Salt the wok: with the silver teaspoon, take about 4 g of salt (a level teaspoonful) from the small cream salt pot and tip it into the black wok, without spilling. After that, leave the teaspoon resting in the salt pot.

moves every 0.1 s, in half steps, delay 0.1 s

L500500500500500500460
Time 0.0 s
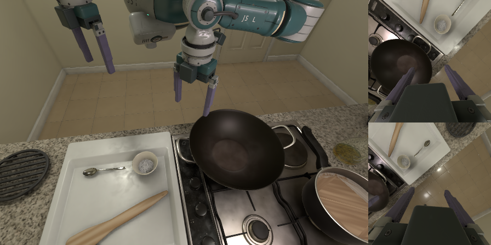C550 R445566352500600500418500557080e421528398 L507583333500600500418500557080e560531350

R491504506 L491500496499504502460
R478508514e470504511 L474502491498508506460
R461516527e444502524 L450506484496514512460
R446524538e428504535 L429510476496522517465
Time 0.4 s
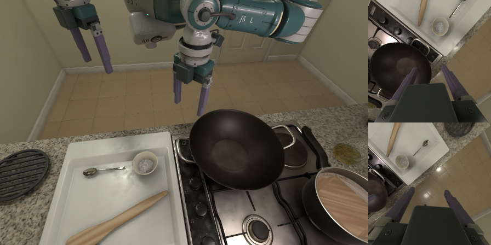C550 R442567354500600500418500557080e419528399 L504583332498600499420498560060e559531349

R432530547e415502550 L412520469494528523500
R423532553e416496560 L398532464491532526500e459522475
R423532553e424488566 L393540464488534528500e455522478
R427534551e436490565 L395552465486534527500
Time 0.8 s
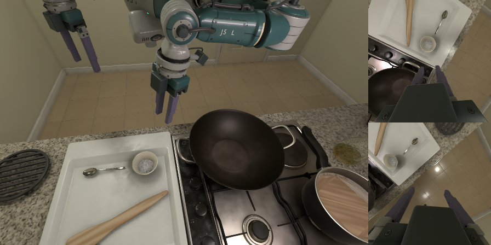C550 R428573364500600499418500557080e402528408 L486588325482598497435490575030e551533344

R438524542e451488558 L398554464484532526500
R454518531 L399562465483532524500
R474510519 L407566468483530524500
R489504509 L414570469483526524500
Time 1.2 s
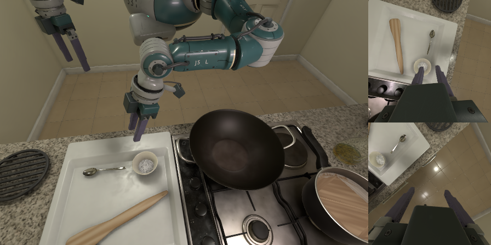C550 R417578372500600500418500557080e392527420 L465600319465593494456489589030e540540340

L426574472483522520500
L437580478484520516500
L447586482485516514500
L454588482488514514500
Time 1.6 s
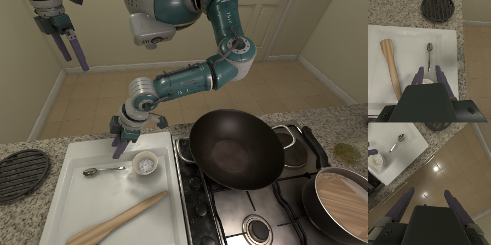C550 R416578373500600500418500557080e391527421 L450615314452587492472493596030e530550340

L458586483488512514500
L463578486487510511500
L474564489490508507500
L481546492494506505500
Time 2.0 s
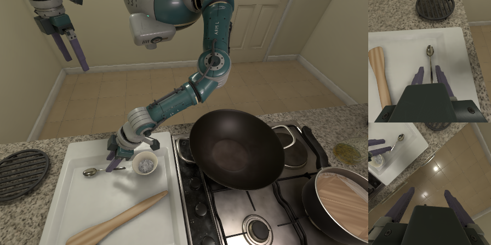C550 R416578373500600500418500557080e391527421 L442632311444582490480498598030e520560344

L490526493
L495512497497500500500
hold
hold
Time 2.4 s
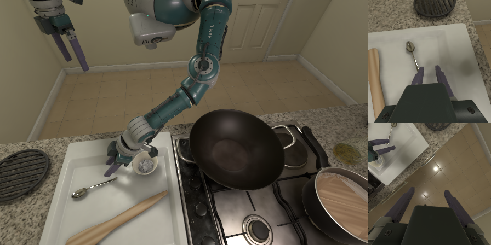C550 R416578373500600500418500557080e391527421 L440637310442581490482500598030e514564347

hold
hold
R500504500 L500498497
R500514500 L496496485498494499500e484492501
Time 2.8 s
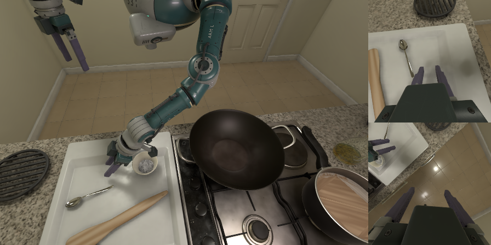C550 R416578373500600500418500557080e391527421 L440637310442581489482500598030e514564347

R500528500 L490490469496488499500e473486500
R498540499 L484476450492480497500e468480497
R500550500 L482458438491474496500e469474492
R500546500 L480436434490472497500
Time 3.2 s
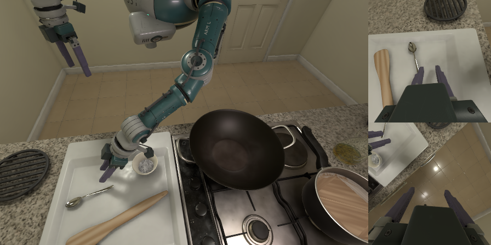C550 R416584373500600500418500557080e391529422 L437634303445581481473504596030e510562347

R500536500 L481422440490474497500
R500520500 L486420454492480497500
L490424469494484498500
L496442482496490499500
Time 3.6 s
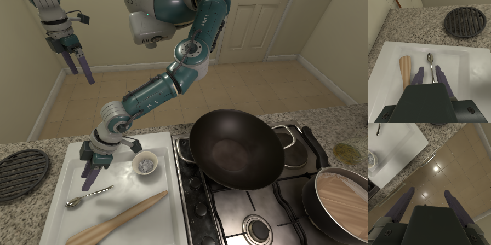C550 R416591373500600500418500557080e391533422 L434618292451581467457510590030e506554344

L498462489497494500500
L497480493
hold
hold
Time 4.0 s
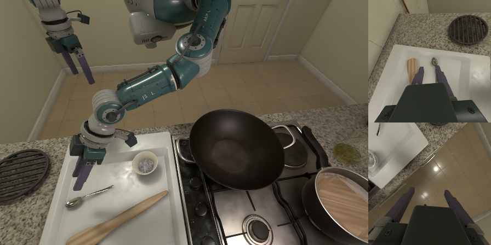C550 R416591373500600500418500557080e391533422 L434611290452580464454512588030e507550342

hold
R500504500 L500504500
R500516500e500518500 L500516500e498510499
R500532500e500534500 L500532500e498526499
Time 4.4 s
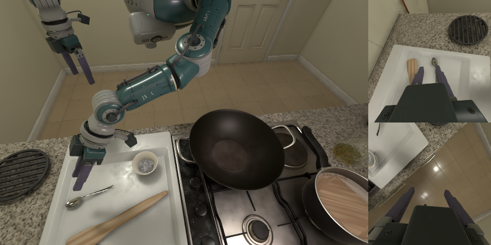C550 R416591373500600500418500557080e391533422 L433612290452580464454512588030e507550342

R500546500e500546500 L500546500e498542499
R500554500e500550500 L499554502e496552502
R500552500e500550500 L500552500e499550502
R500546500e500546500 L500546500e500546500
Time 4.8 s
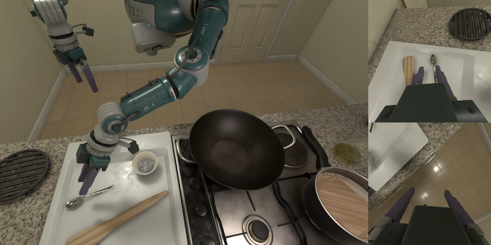C550 R416601373500600500418500557080e391542422 L433621290452580464454512588030e506557342

R501544498e500544500 L500544500e500544500
R500542500e500542500 L500542500e500542500
R500540500e500540500 L500540500e500540500
R500540500e500542500 L500540500e500542500
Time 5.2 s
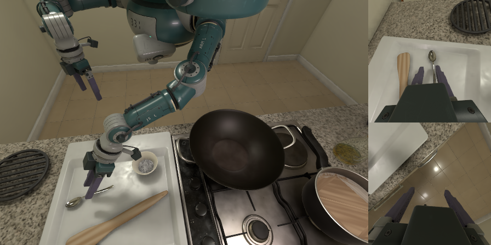C550 R416610373500600500418500557080e391551422 L433630290452580464454512588030e506566343

R500536500e500538500 L500536500e501538498
R500524500e500530500 L500524500e505530496
R500508500
hold
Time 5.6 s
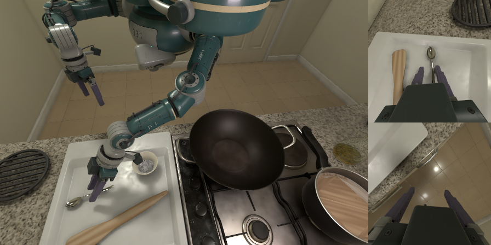C550 R416616373500600500418500557080e391559422 L433636290452580464454512588030e506574342

hold
hold
hold
L500500500500500500492
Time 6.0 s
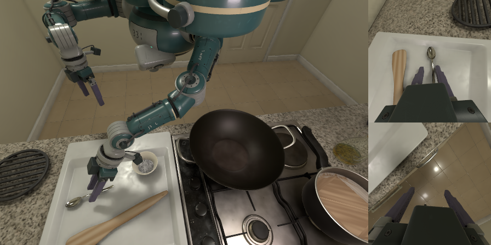C550 R416616373500600500418500557080e391559422 L433636290452580464454512588030e507574342

L499504504498500499500
L500506507495498497500
L499508509495498497500
L500508507495500497500
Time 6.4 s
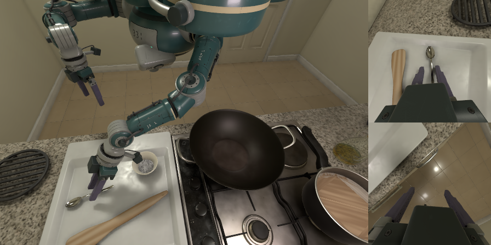C550 R416616373500600500418500557080e391559422 L433637291453580462454514587024e507575342

L500508507495500497500
L501508506
L500510503
L502512501
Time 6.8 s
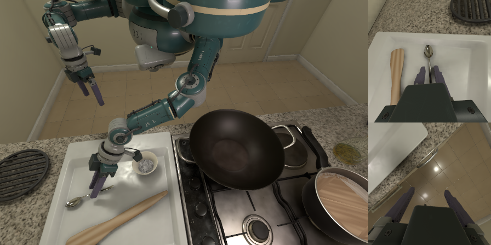C550 R416616373500600500418500557080e391559422 L433638292455580460454517587022e507575342

L500510500
L500510500
L497508500
L500500500
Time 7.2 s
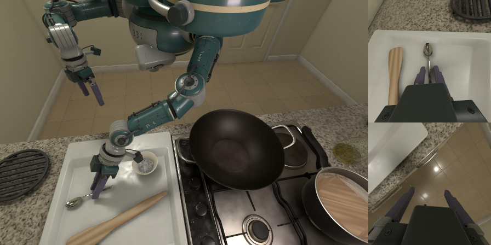C550 R416616373500600500418500557080e391559422 L433640292455580460454517587022e507576343

hold
hold
hold
hold
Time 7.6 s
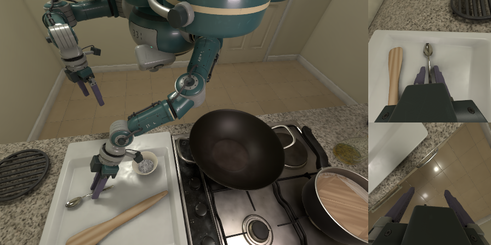C550 R416616373500600500418500557080e391559422 L433640292455580460454517587022e507576343

hold
L499500502
hold
hold
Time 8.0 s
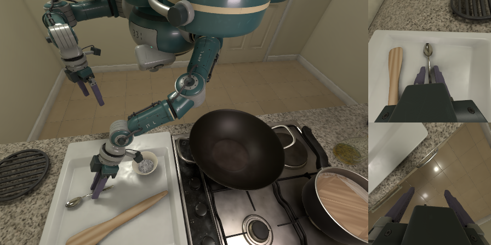C550 R416616372500600500418500557080e391559422 L433640292455580460454517587022e507576343

hold
L500500500500500500478
L500502500
hold
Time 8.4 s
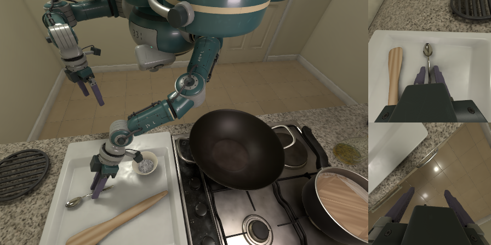C550 R416616373500600500418500557080e391559422 L433640292455580460454517587022e507576343

hold
hold
hold
hold
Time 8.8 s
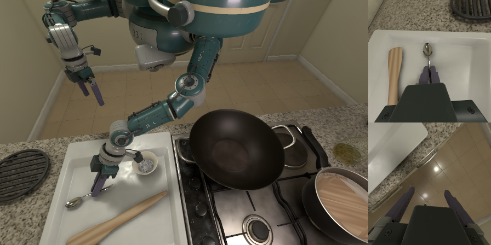C550 R416616373500600500418500557080e391559422 L433641292455580460454517587006e507576343

hold
hold
hold
R500496500 L500496500
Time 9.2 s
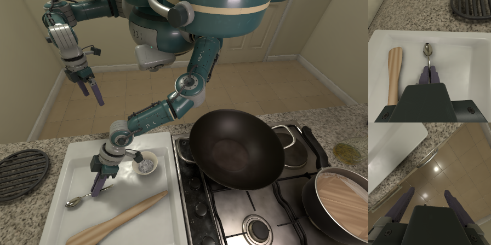C550 R416616373500600500418500557080e391559422 L433641292455580460454517587006e507576343

R500488500e500488500 L500488500e497488500
R500476500e500476500 L498476499e497474500
R500464500e500464500 L498464499e497462500
R500454500e500456500 L500454500e501456498
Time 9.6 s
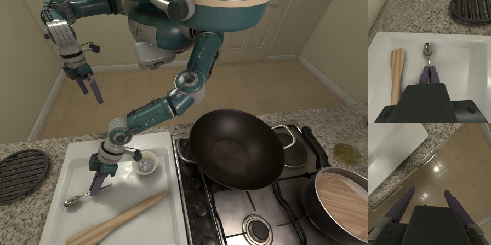C550 R416612373500600500418500557080e391556422 L433637292455580460454517587006e506574343

R500444500e500448500 L500444500e504450498
R500444500e500448500 L500444500e502450497
R500452500e500452500 L500450500e501452498
R500456500e500456500 L502456501e500456500
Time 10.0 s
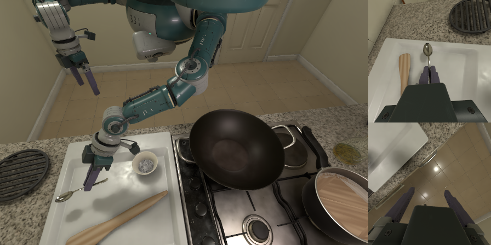C550 R416601373500600500418500557080e391547422 L433626292455580460454517587006e507564342

R500456500e500456500 L500456500e499456502
R500452500e500454500 L500454500e500454500
R500456500e500456500 L500456500e500456500
R500456500e500454500 L501454498e500454500
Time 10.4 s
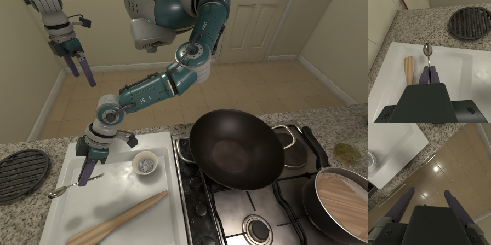C550 R416592373500600500418500557080e391537422 L433617292455580460454517587006e507555342

R500456500e500454500 L501456498e499454502
R500452500e500452500 L500452500e500452500
R500454500e500454500 L499454502e500454500
R500456500e500454500 L500454500e500454500
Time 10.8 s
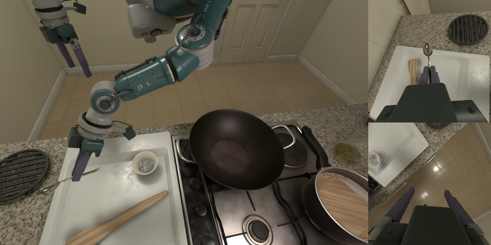C550 R416583373500600500418500557080e391528422 L433607292455580460454517587006e507545342

R500456500e500454500 L500456500e497454500
R500462500e500458500 L500464500e496456502
R500474500e500468500 L500476500e496468502
R500488500 L500486500e497484500
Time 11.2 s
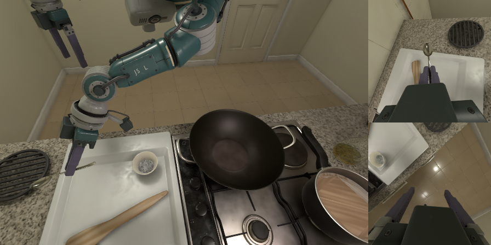C550 R416574373500600500418500557080e391519422 L433599292455580460454517587006e507536343

hold
L500498500
hold
hold
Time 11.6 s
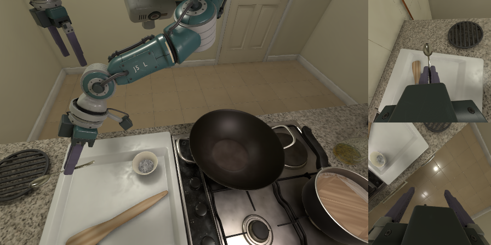C550 R416574373500600500418500557080e391517422 L433598292455580460454517587006e506534343

L511502508499496492500
L526508516496494482500
L546514525494490471500
L562518534494486464500
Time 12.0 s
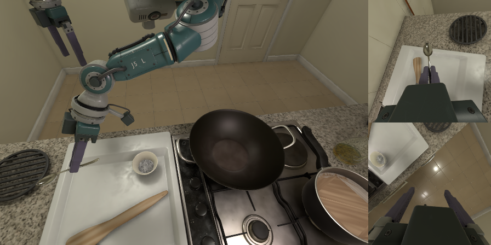C550 R416574373500600500418500557080e391516422 L437599294462582457453523585006e507533342

L576522544494484454500
L586526549494484447500
L586528551497486446500
L583526549500490448500
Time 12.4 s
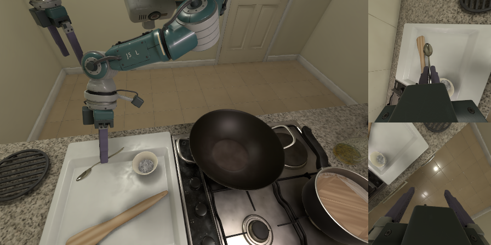C550 R416573373500600500418500557080e391516422 L452604303495587450455542578006e508533342

L578524548503492451500
L576524549504494453500
L571526548507496456500e479512512
L570526547510498458500
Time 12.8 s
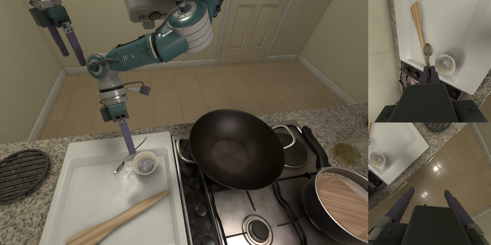C550 R416573373500600500418500557080e391516422 L468609312525584451467555577006e504536344

L563522542509498463500
L557522538510500468500
L542518530507500476500
L531512519507500483500
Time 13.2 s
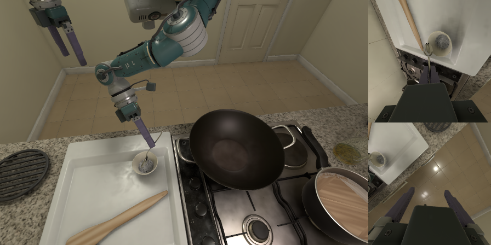C550 R416573373500600500418500557080e391517422 L480614320545578457481556580006e501539347

L515506510504500491500
hold
hold
hold
